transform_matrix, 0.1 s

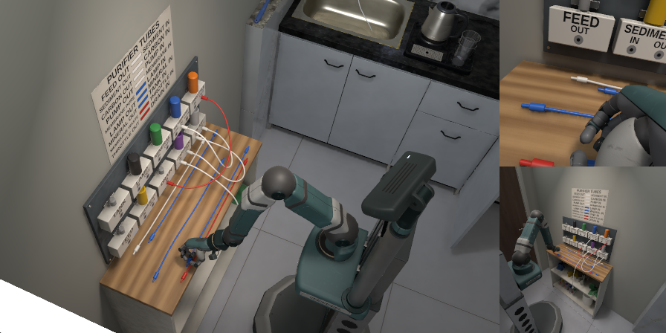R 534 213 846, 12 50 -86, 97 -24 0, 4, tips 18 33 106, 18 61 108, 7 43 75. Base. Camera 115 889 2517, 18 -57 -80, -92 -38 6
matrix: 0.204 0.971 0.122 0.534 0.835 -0.237 0.496 0.213 0.511 0.001 -0.860 0.846; gripper: 0.004; thumb: 0.018 0.033 0.106; index: 0.018 0.061 0.108; middle: 0.007 0.043 0.075
base: 0.000 0.000 0.000

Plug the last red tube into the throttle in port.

matrix: 0.201 0.972 0.121 0.534 0.835 -0.235 0.497 0.217 0.512 0.001 -0.859 0.839; thumb: 0.018 0.034 0.106; index: 0.018 0.060 0.108; middle: 0.007 0.043 0.074
